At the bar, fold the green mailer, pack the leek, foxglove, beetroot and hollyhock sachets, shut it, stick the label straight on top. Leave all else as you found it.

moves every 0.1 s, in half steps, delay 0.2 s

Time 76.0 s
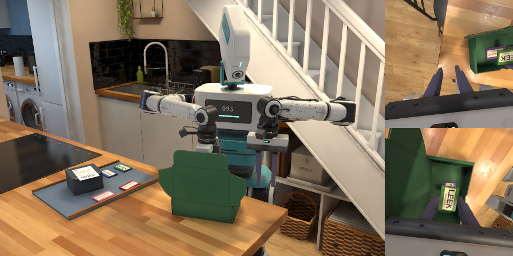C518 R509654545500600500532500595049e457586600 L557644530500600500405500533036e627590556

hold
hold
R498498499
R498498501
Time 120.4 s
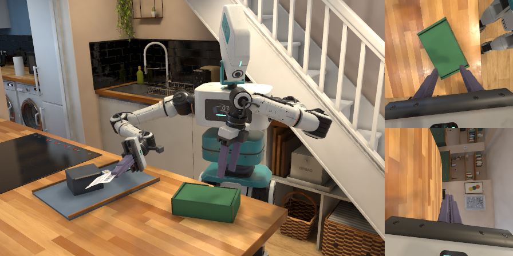C518 R431636537472512405477403494000e412627666 L524637537484599505559505580064e603598550

R606506474500448508500
R605508484500448506500
R603508494498450506500
R600508506496450507500
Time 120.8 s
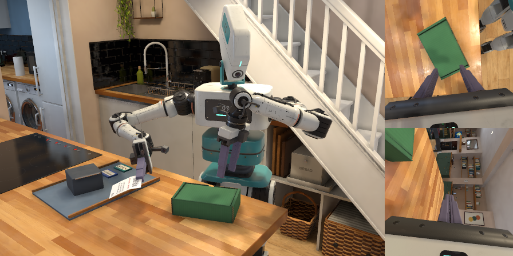C518 R455636529509513401487402486000e412625661 L524636537484599505559505580064e603598550

R595512515496450507500
R591512524495450505500
R588512534493450502500
R582512542493450502500
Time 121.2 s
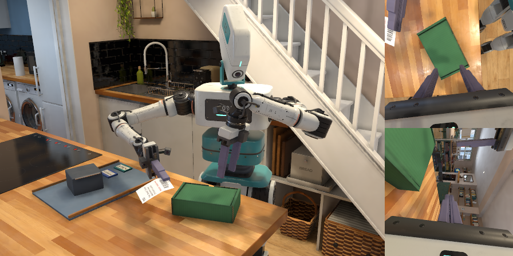C518 R477638529545513411498401485000e412621655 L524637537484599505559505580064e603598550

R574512550493450502500
R565514559494450500500
R559514565494450498500
R551514572494450498500
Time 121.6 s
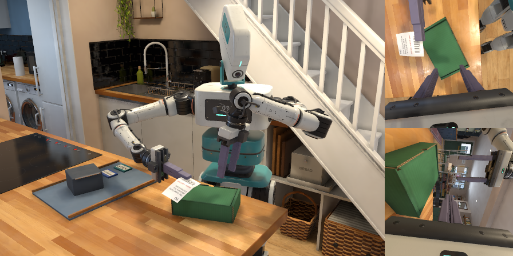C518 R495641538574509434505401491000e413618649 L524637537484599505559505580064e603598550

R539514570495452497500
R521508545497470497500
hold
hold
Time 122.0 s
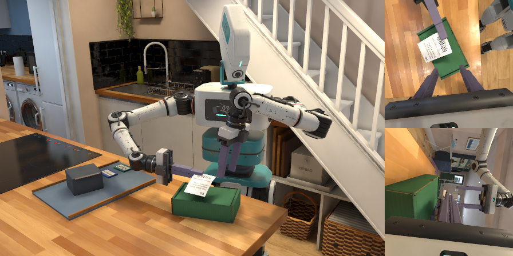C518 R506644553594506465505400498000e415620643 L524637537484599505559505580064e603598550

hold
R498516501500498500500 L471516499501488498478
R495530505 L441534497503476497460
R493536502 L429542496503472495460
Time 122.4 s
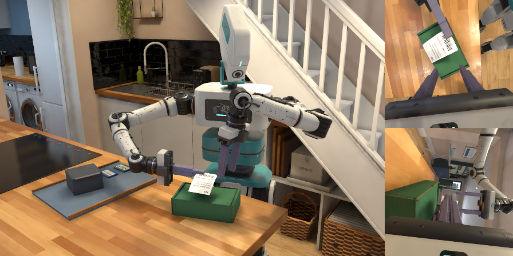C518 R507644555595505469505400498000e415620643 L524637537484599505559505580064e603598550

R498534501 L431538494503472497460
R501528502 L433538497503474497460
R501520504 L439540496503474497468
R499510502 L461544498501484498500
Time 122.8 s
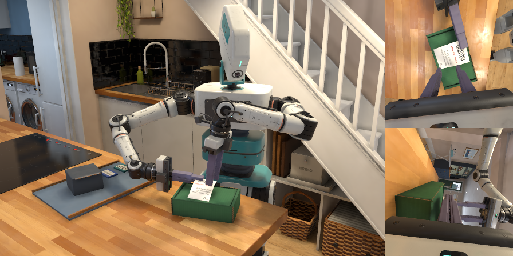C518 R506651556595505470505400498000e416624642 L510645536486599505542501591032e590600550

R500504500 L488546499
L501542498
R502500501500500500510 L500538500499500502500
R500498500 L500524500
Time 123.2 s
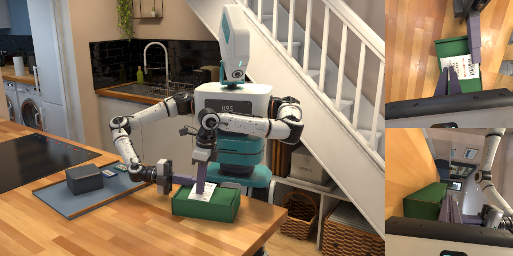C518 R506654556595505470505400498000e416625642 L502654536488599505531499595000e581604551

R500494500 L500518500
R500502500
R496502501
R478500506 L500520500
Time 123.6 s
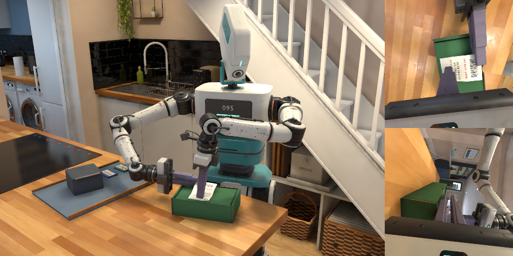C518 R506653556595505470505400499010e416624642 L502658536487599504531500595000e582606551

R455498513 Le504500499
R445494514
R447484513 L500516500
R460458510 L501500502
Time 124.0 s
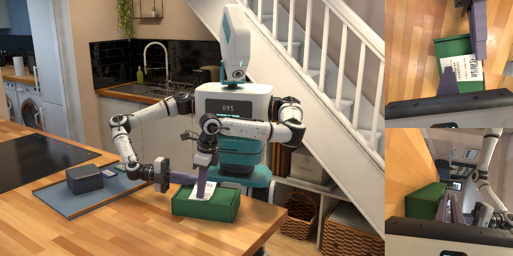C518 R501653558595505470505400499010e415624645 L502658536487599504531501595000e582606551

R471432507e486460521 L503484511502500501528
R478420506 L515478543
R481424508 L525484571
R488454505 L521500561
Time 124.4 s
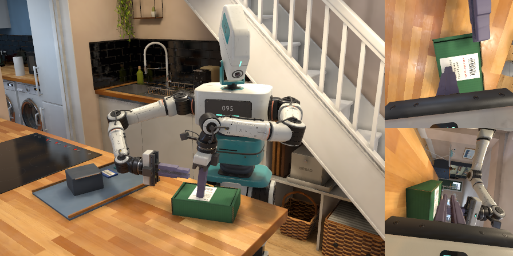C518 R492644561595505470505400498010e412618651 L502657537487599505531500595000e582605551

L513514538
L504524518
L501528504
R500500500 L500520500
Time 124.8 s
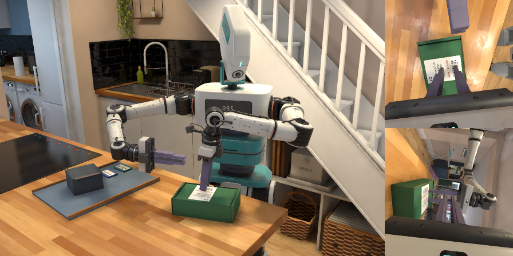C518 R489633562595505470505400498010e411613654 L506656549486599504531500595028e588606550

hold
L500518500
hold
hold
hold
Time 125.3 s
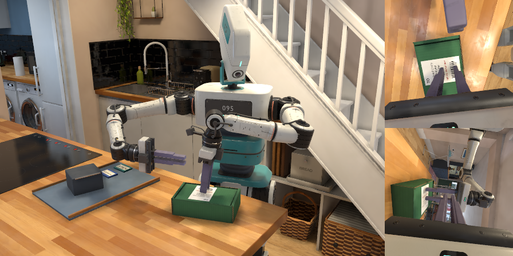C518 R489633562595505470505400499010e411614654 L506658550486599503530501595028e589608550

hold
R499502496
R497502495
hold
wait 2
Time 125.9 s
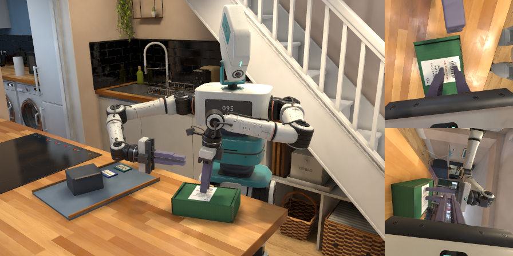C518 R489634562595505470505400499010e411614653 L506658550486599503530501595028e589608550

R496492499500500500519 L504482499
R491482502500500500539 L511450499502500499519
R489478503 L533432494e521462497
R488478505500500500540 L560440491500500500540e553468495
R489478503500500500540 L578452487
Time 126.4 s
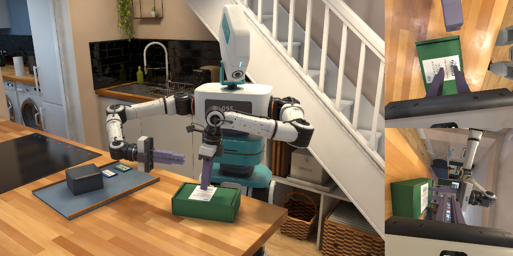C518 R488632561595505470505400498010e411613654 L507653549487599504530500595028e589605550

R491480502500500500540 L584462487502502499538
R491482504500500500536 L586464488e579472506
R489480503500500500535 L586462488500500500521e584468512
R489478503 L588462488e580470517
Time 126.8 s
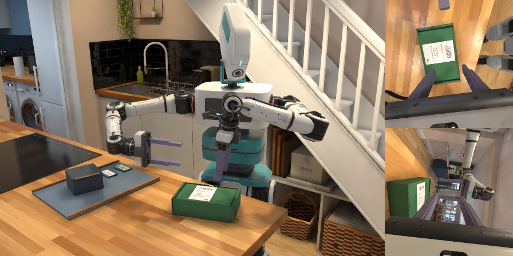C518 R486627562595505470505400498075e410610656 L523642547487599504531500595089e603600549

R491480504 L582466488501500498500e569468520
R493490502 L550480492e540478515
Le509492504
L498500499
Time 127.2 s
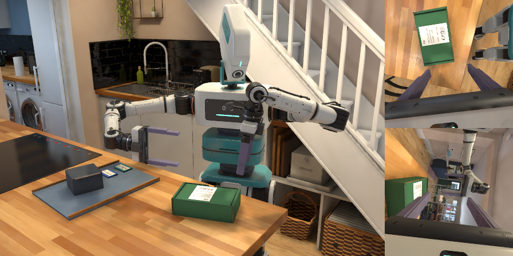C518 R483622563595505470505400498110e410609657 L542633544486599504531501595110e621593553

hold
L500500500
hold
R502500501
R501500502
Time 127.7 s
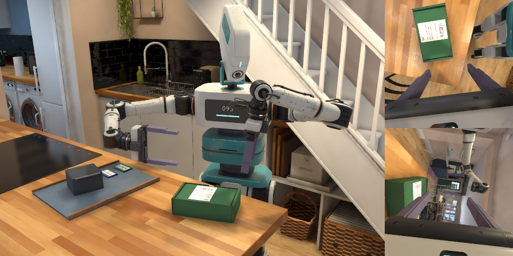C518 R483622563595505470505400499110e410610658 L544633544487599504531500595110e622592554

R501500502
hold
hold
hold
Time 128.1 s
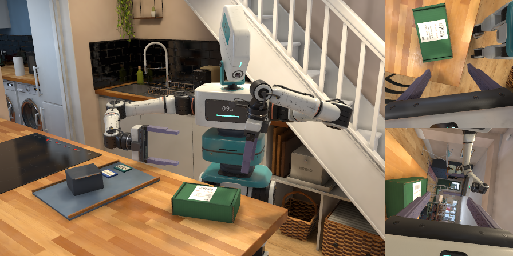C518 R483622564595505470505400499110e410610658 L544633544487599504531500595110e622592554

hold
hold
hold
hold
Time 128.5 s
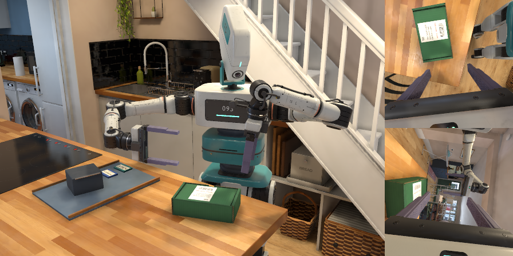C518 R483622564595505470505400498110e410610658 L544633544487599504531500595110e622592554

hold
hold
hold
hold
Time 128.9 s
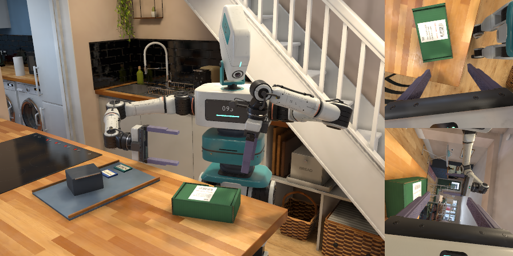C518 R483622564595505470505400498110e410610658 L544633544487599504531500595110e622592554

done
